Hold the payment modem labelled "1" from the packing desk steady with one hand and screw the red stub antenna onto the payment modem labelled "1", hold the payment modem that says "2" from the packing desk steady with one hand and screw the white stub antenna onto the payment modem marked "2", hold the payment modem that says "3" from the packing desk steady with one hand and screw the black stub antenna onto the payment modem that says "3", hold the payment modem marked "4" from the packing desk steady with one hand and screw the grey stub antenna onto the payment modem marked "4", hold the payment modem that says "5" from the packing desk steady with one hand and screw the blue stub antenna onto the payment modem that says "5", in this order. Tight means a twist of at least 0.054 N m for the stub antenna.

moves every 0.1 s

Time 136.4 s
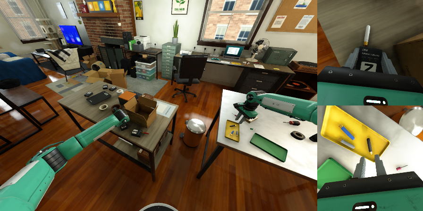C541 R643646378500600501479499598024e645558289 L422676395476587542587500549054e384617294 E500540

hold
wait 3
R498498499
hold
hold
hold
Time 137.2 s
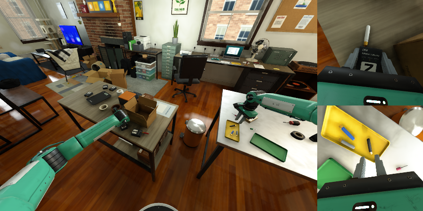C541 R643646378500600501479499598024e645558289 L422676395476587543587500549054e384617294 E500540

L499501499499500500513
R499498499
hold
hold
L499497499
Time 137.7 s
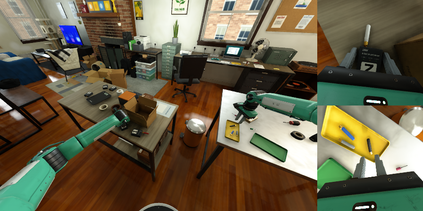C541 R643646378500600501479499598024e645558289 L422676395476588542587500549067e384617294 E500540

L499495499
L499490499
L499485497
L498477495
L498468492
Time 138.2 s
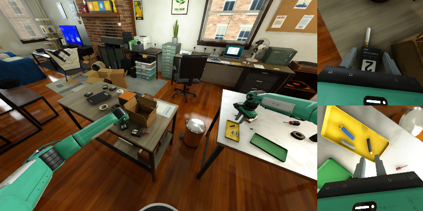C541 R643646378500600501479499598024e645558289 L422668393476587542587500549067e382615294 E500540

L497459491
L498453490
L498448492500501500500
L499446494
L499448496499504502500
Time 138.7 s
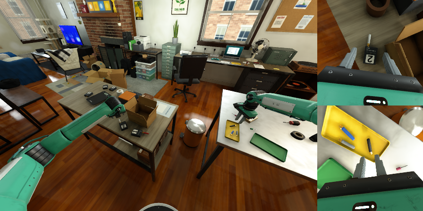C541 R643646378500600501479499598024e645558289 L422642390477587543588500547067e376607295 E500540

L501454497498509504500
L503463497496515506500
L506473496495520508500
L508482495494526511500
L508488495494531513500
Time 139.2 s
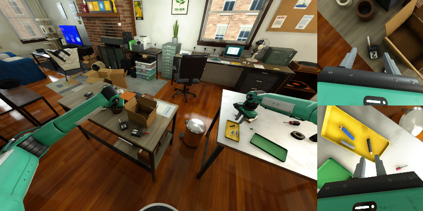C541 R643646378500600501479499598024e645558289 L424627388479588543597515518067e373598299 E500540

L508491495494533513500
L509493494494533513500
L510493494494533514500
L510492494495533514500
L510492494495534514500
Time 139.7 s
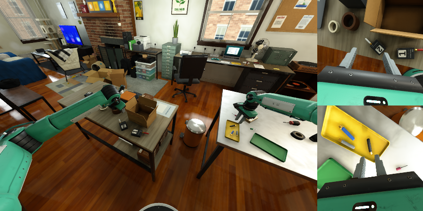C541 R643646378500600501479499598024e645558289 L430623386483588545582538457067e370590300 E500540

L509492494495534514500
L509493494496533514500
L509492494496533514500
L509492494496534514500
L509492494497534514500
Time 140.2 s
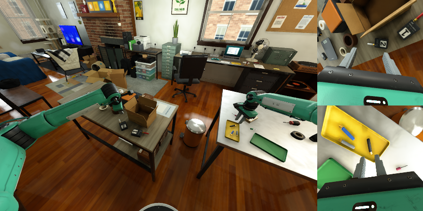C541 R643646378500600501479499598024e645558289 L436619383490588547522548415067e369583301 E500540

L509492494498533515500
L509492494498533515500
L509492494498533515500
L509492494498533515500
L510493494499534515500
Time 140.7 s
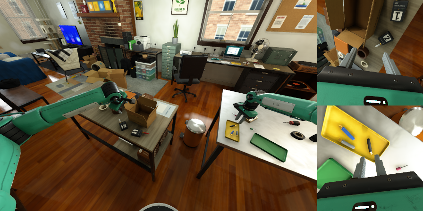C541 R643646378500600501479499598024e645558289 L441615381495587548456541420067e368577302 E500540

L510492494500534515500
L509492494500533515500
L509491494500533515500
L509493494500533515500
L510492494501533515500
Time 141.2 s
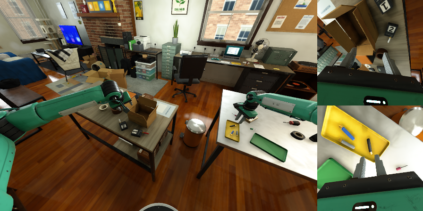C541 R643646378500600501479499598024e645558289 L447611378501587550409522464067e367571302 E500540

L508493494501529514500
L507494495501524511500
L505496496501518508500
L503496497500512506500
L501497498500507503500
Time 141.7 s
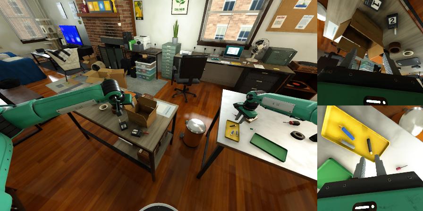C541 R643646378500600501479499598024e645558289 L450609376504586550400505499067e367568303 E500540

L500499499
hold
L499499499500500500500
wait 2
R497504499
R494510498
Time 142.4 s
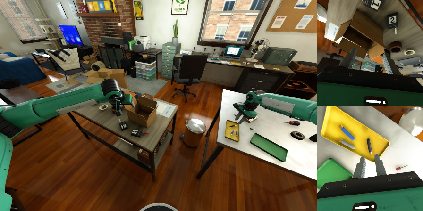C541 R643646378500600501479499598024e644558289 L450609376504586550400505500067e367567303 E500540

R492517498499500499500
R490521498
R492520499
R495515498
R498510498
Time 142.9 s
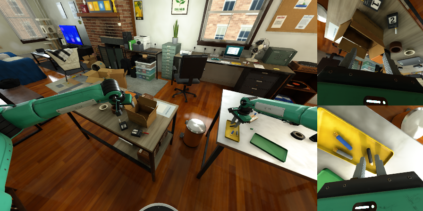C541 R639657377500600500479500598024e643562291 L450609376504586550400505500067e367567303 E500540

R499507498e495501507
R499503499e496501505
R499499500500500500500e497502503
Re497501504
hold
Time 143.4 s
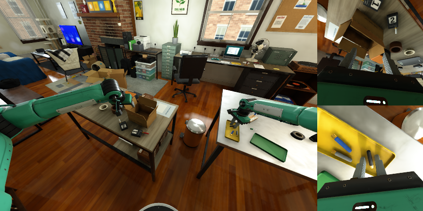C541 R639659377500600500479500598024e642563293 L450609376504586550400505500067e367567303 E500540

hold
R499499499500500500497
hold
R500499499500500500497
hold
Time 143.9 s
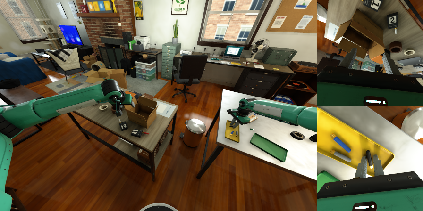C541 R639659377500600500479500598017e642562293 L450609376504586550400505500067e367568303 E500540

R499499499500500500497
hold
R499499499500500500497
hold
R500499499500500500497
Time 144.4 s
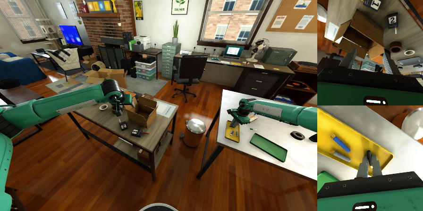C541 R639659377500600500479500598011e642562293 L450609376504586550400505500067e367568303 E500540

hold
hold
hold
R499499498500500500497
hold
R499497499
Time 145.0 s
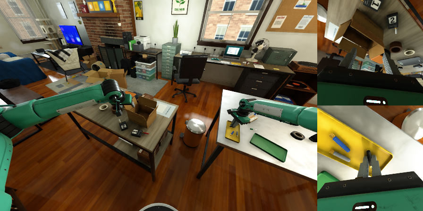C541 R639659377500600500479500598009e642562293 L450609376504586550400505500067e367568303 E500540

R500494499
R500487499
R499479499501500499500
R499470500503500498500
R499464500504500498500
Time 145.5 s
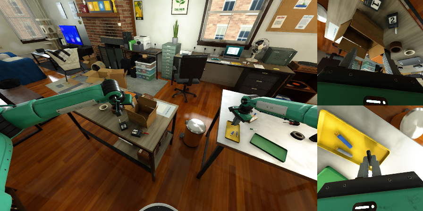C541 R639651377501600501479499598009e644559290 L450609376504586550400505500067e367568302 E500540

R500457501507500497500
R500454502510500495500
R501452502513500493500
R501452503516500491500
R501454503517500491500
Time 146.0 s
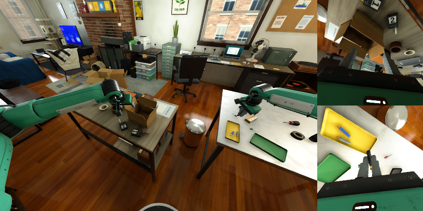C541 R640627379512597522478481596009e651551277 L450609376504586550400505500067e367568303 E500540

R501457503516500492500e508489480
R501463502513500493500e506493484
R500470502511500494500e504496489
R500480501507500496500
R500486500504500498500
